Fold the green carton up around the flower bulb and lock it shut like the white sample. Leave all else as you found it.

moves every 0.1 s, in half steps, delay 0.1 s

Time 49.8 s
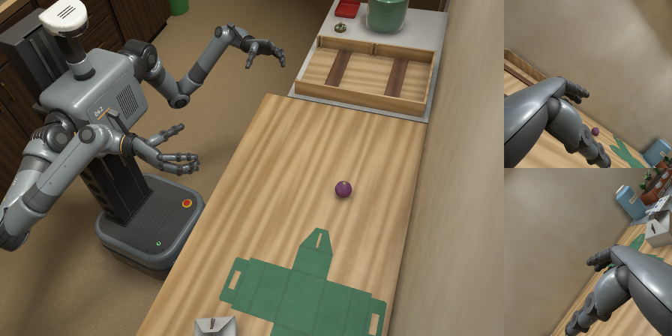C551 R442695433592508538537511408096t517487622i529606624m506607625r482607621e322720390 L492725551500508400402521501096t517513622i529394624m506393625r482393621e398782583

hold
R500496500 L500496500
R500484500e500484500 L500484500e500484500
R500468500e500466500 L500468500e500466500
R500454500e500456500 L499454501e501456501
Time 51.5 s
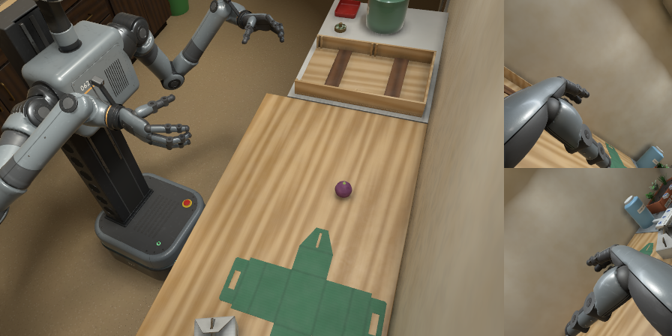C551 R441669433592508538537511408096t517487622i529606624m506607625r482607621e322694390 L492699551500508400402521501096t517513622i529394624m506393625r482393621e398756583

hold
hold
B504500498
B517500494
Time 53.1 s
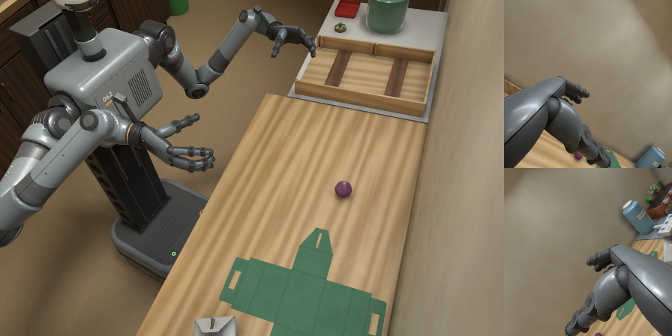C551 R458669414594508532531511406096t517487622i529606623m506607625r482607621e335694379 L516699529494508401402520508096t517513622i529394623m506393625r482393621e424756567

hold
hold
hold
hold
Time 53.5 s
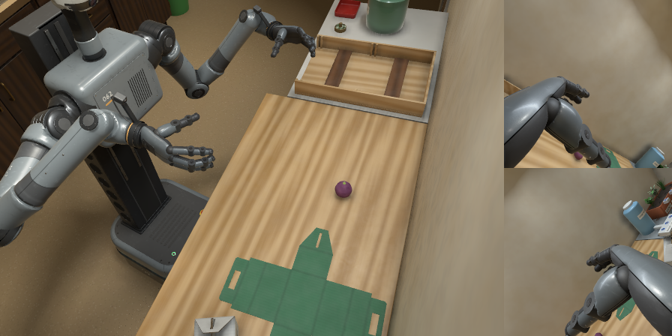C551 R457669414594508532531511406096t517487622i529606623m506607625r482607621e336694379 L516699529494508401402521508096t517513622i529394623m506393625r482393621e424756567

Lr500502500
Lr502520501
Lr504551488
Lr505561459
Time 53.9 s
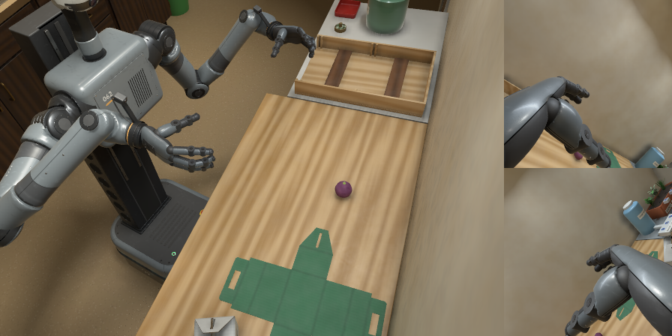C551 R458669414594508532531511406096t517487622i529606623m506607625r482607621e336694379 L516699529494508401402521508096t517513622i529394623m506393625r483407622e424756567

Lr503542450
hold
hold
Lr500500494
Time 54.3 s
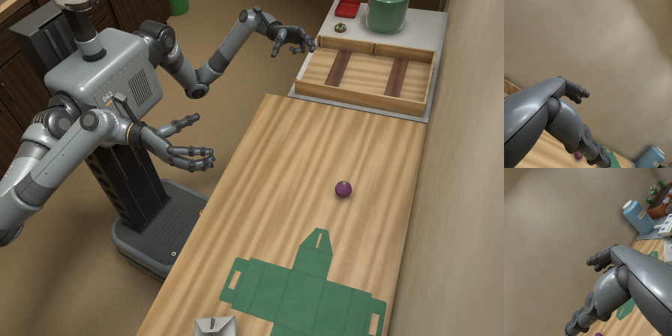C551 R458669414594508532531511406096t517487622i529606623m506607625r482607621e336694379 L516699529494508401402521508096t517513622i529394623m506393625r487461572e424756567

Lr500499496
L503498494r500499497
L506496481500504503500
L513490463500508506500
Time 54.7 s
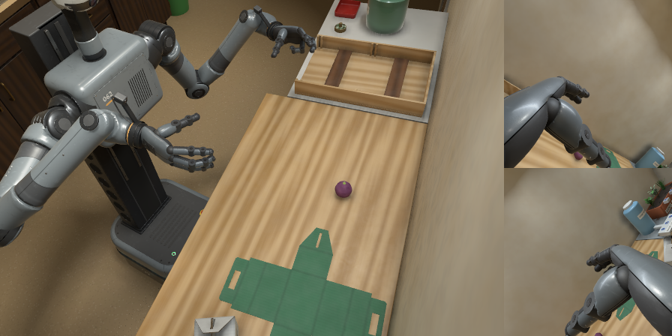C551 R458669414594508532531511406096t517487622i529606623m506607625r482607621e336694379 L516699528493508401402520508096t517513622i529394623m506393625r487460567e424756567

L520486443502510507500
L524482424503510508500e544484502
L524480406506512511500e553478505
L524480391508514512500e562472503
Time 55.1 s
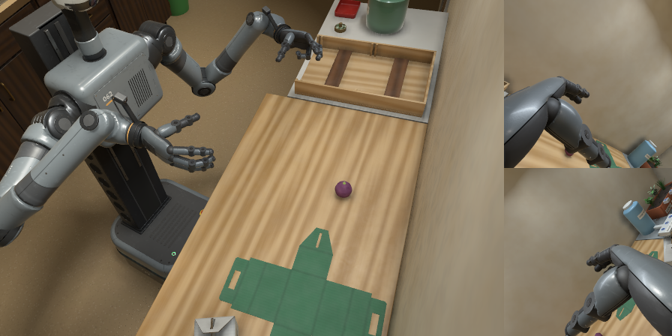C551 R458669414594508532531511406096t517487622i529606623m506607625r482607621e336694379 L520696514485509402402514516096t517513622i529394623m506393625r487460567e431754567

L523480380512514514500e569466501
L519484373518510513500e574460500
L514492369520508513500e574452500
L512500372523504510500e572446501
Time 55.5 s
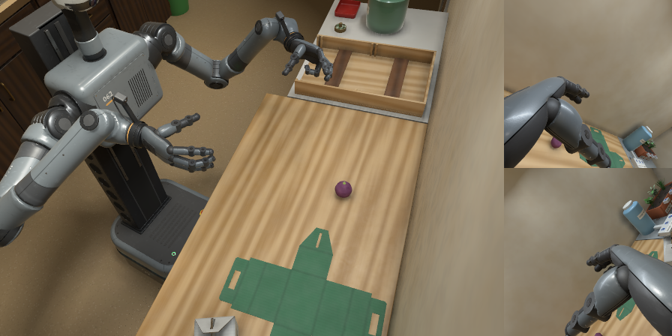C551 R458669414594508532531511406096t517487622i529606623m506607625r482607621e336694379 L524693488474518405404502527096t517513622i529394623m506393625r487460567e446746567

L512508381526498507500e569440501
L513518395527494506500e564434502
L516526412528490504500e557430503
L524530430528486499500e551428506
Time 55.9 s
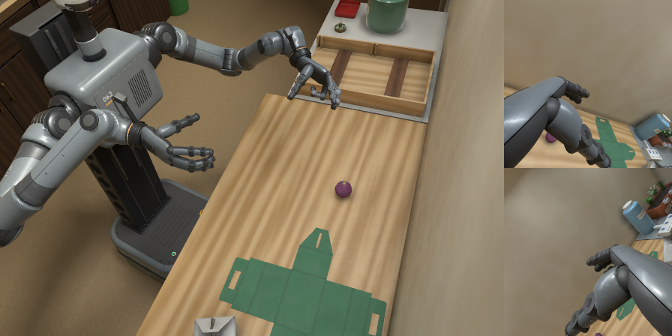C551 R458669414594508532531511406096t517487622i529606623m506607625r482607621e336694379 L526697464473535410404491526096t517513622i529394623m506393625r487460567e462733567

L530534449528482496500e544430508
L537534469525480493500e536432508
L540530486521478492500e527436509
L543526501518478492500e520442510
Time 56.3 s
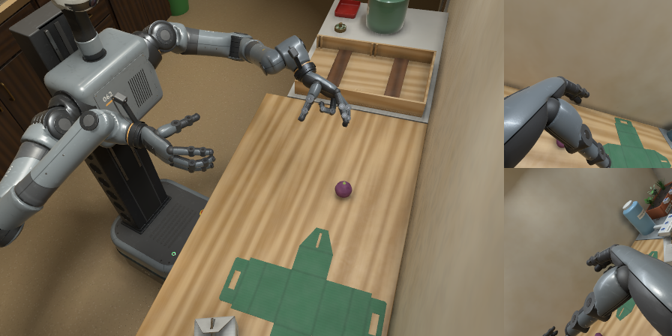C551 R458669414594508532531511406096t517487622i529606623m506607625r482607621e336694379 L533705454486553416401491511096t517513622i529394623m506393625r487460567e471718568

L543522510517482491500e516450509
L539518514514484491500e512454511
L533512517510486493500e507464510
L526508516507488493500e505474507
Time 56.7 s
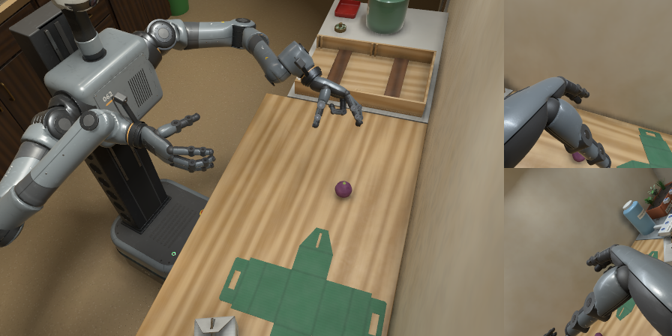C551 R458669414594508532531511406096t517487622i529606623m506607625r482607621e336694379 L543710456501562422400497497096t517513622i529394623m506393625r487460567e475706570

L516504509504494496500e502486504
L507500507e501492501
L501500501500498500500
hold
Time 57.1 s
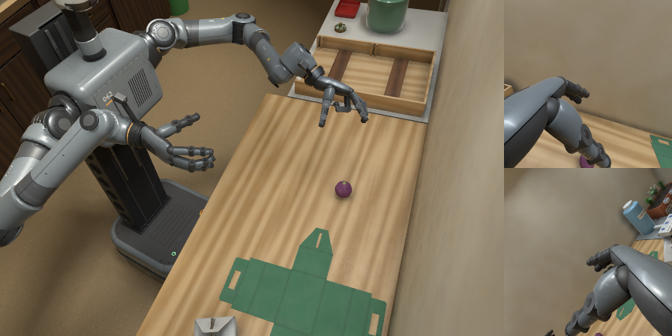C551 R458669414594508532531511406096t517487622i529606623m506607625r482607621e336694379 L546711459506564424400500493096t517513622i529394623m506393625r487460567e476703571

hold
hold
Rt505503501i500503499
Rt534523502i501509496m500508499r500503499
Rt557553490i503524486m500520496r499512495
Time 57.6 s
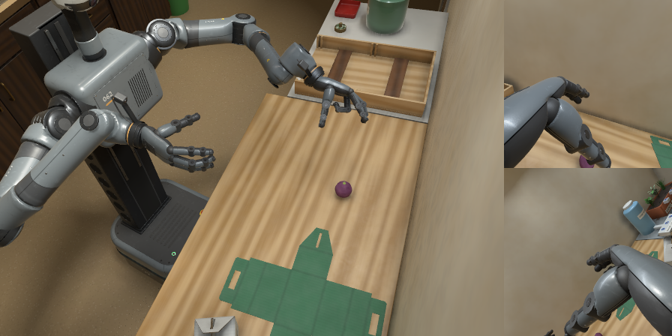C551 R458669414594508532531511406096t521490623i529608623m506607625r482607621e336694379 L546711458506564423400500492096t517513622i529394623m506393625r487460567e476703571

Rt552579469i504531477m500537484r498524488
Rt515587454i503528476m500534480r497527484
Rt486565463i502514486m500518487r498523482
Rm500509491
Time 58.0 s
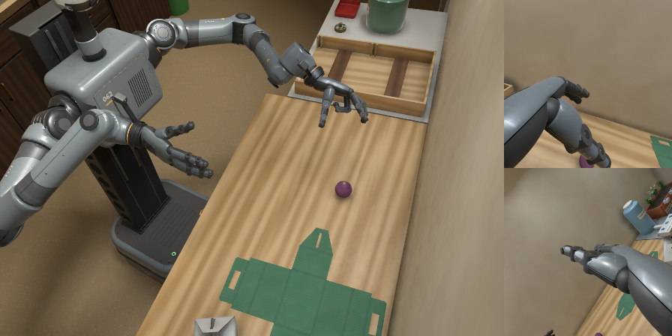C551 R458669414594508532531511406046t580580586i533640600m506647608r479634607e336694379 L546711458506564423400500492096t517513622i529394623m506393625r487460567e476703571

Rt486512495i500501498m500505495r499507493
Rt492505498
R503512494493496505500 L500506500t500495501i500504501m500505500
R511534483484490512500t498501499 L500516500
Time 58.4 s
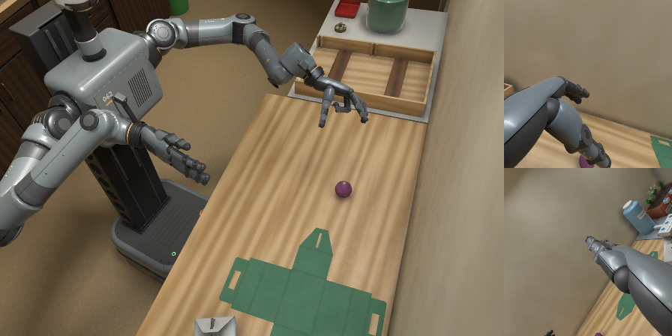C551 R458669414594509532532510406029t560602575i533643597m506653601r478645597e336694379 L546711458506564423400500492096t517513622i529394624m506393625r487460567e476703571

R520554472478486518500 L500528500t500494502i500505501m500505500
R524568465475486521500t499501500 L500536500t500495502m500501501
R524576462474484522500 L503538500t500486503i499507502m500506501r500500498
R524578462475484521500 L501540499t499500500i500501500m500501500r500500499
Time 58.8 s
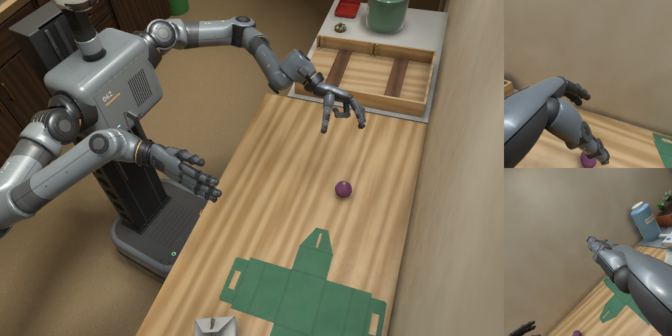C551 R462683408588528538540499408028t559603574i533643596m506653601r478645597e331691380 L546718458506564424400500492089t517505624i528400625m506398625r487460567e475706571

R524578462474486519500t500500499 L499540499t500492502i500505501m500506500r500500499
R525578464474486519500t499500500 L499538499t500506498i500498499m500499499r500500501
R525576464475484521500 L501538499t500497500i500501500m500503500r500499500
R524576465475484521500 L501538499t500506498i500497499m500498499r500500501e497512497
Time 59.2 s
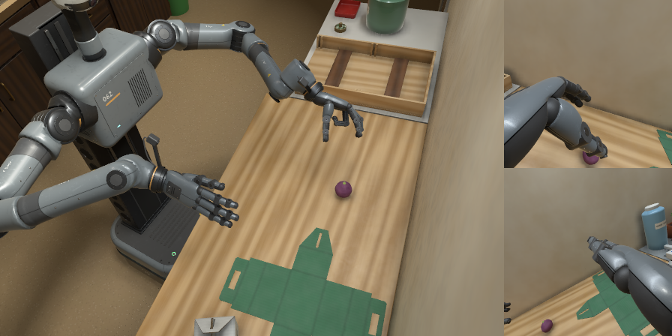C551 R467700400578548541551489415028t558603574i533643596m506653601r478645597e331689380 L546726458506564423400500492082t517501625i528403625m506402625r487460566e474710571

R524578465474486519500 L500540497m500498500
R525578466473486521500 L500538497
R525578466473484521500 L500538497m500499500
R525578466474484519500 L501538496
